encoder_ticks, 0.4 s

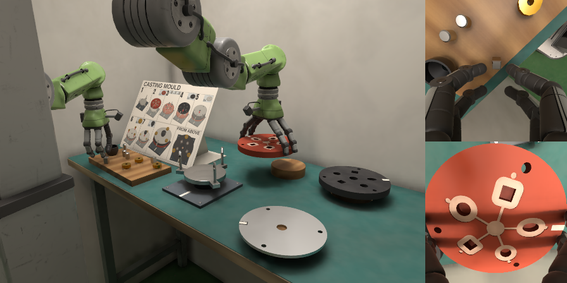R joints 0 -1 51 45 143 114 74, 542 -199 106, 2 0 -100, 37 93 1, 126, tips 18 -91 134, 18 91 136, -18 91 136, -18 -93 135. L joints 26 -31 37 91 41 -120 44, 329 317 65, -1 0 -100, -88 -48 1, 26, tips 18 21 147, 18 -21 147, -18 -21 147, -18 21 147. Torso joints 816. Base. Camera -304 -528 406, 81 50 -30, 52 -85 -2
2051,2035,2624,2556,3670,3341,2888,126,18,-91,134,18,91,136,-18,91,136,-18,-93,135,2341,1697,2471,3081,2515,680,2546,26,18,21,147,18,-21,147,-18,-21,147,-18,21,147,816,0,0,2048

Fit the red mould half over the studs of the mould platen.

1999,1891,2747,2618,3635,3395,2628,126,18,-81,140,18,78,143,-18,71,145,-18,-72,145,2342,1708,2451,3093,2517,677,2547,26,18,21,147,18,-21,146,-18,-21,146,-18,21,146,818,0,0,2048
